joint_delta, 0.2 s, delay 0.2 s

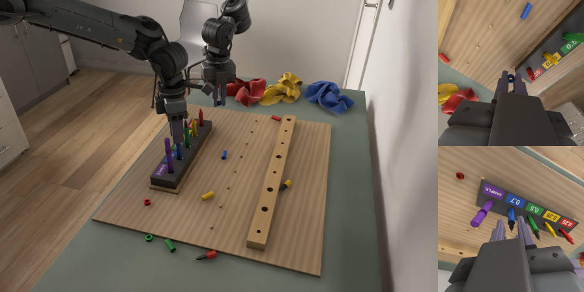R joints -43 5 -41 104 47 -58 138, 62 -79 924, 0 0 -100, -56 83 0, 28. L joints 10 39 -82 108 -38 -66 59, 116 122 929, 0 0 -100, -87 -50 0, 14. Torso joints 726. Base. Camera 397 -755 1426, -25 77 -59, 95 30 -1

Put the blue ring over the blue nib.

R523551426629741424320494 L444410544498440404532486
